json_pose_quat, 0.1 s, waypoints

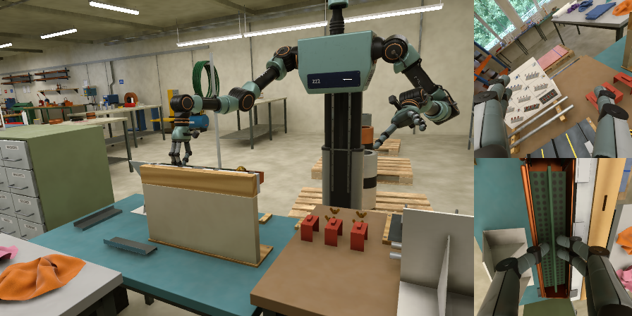R 658 -460 317, 17 0 -99, 99 1 17, 11, tips 0 -14 145, 12 14 145, -12 14 145. L 536 287 426, 91 -14 -39, -34 -79 -52, 126, tips 0 75 145, 12 -74 147, -12 -74 147. Base. Camera 1598 338 614, -84 -49 -23, -49 87 -6
{"right": {"position": [0.658, -0.460, 0.317], "rotation": [0.062, 0.702, 0.707, 0.060], "gripper": 0.011, "thumb": [0.000, -0.014, 0.145], "index": [0.012, 0.014, 0.145], "middle": [-0.012, 0.014, 0.145]}, "left": {"position": [0.536, 0.287, 0.426], "rotation": [0.121, -0.776, 0.305, -0.539], "gripper": 0.126, "thumb": [0.000, 0.075, 0.145], "index": [0.012, -0.074, 0.147], "middle": [-0.012, -0.074, 0.147]}, "base": [0.000, 0.000, 0.000]}

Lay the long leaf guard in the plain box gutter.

{"right": {"position": [0.657, -0.460, 0.337], "rotation": [0.058, 0.702, 0.708, 0.057], "gripper": 0.018, "thumb": [0.000, -0.017, 0.145], "index": [0.012, 0.017, 0.146], "middle": [-0.012, 0.017, 0.146]}, "left": {"rotation": [0.122, -0.775, 0.305, -0.539]}}
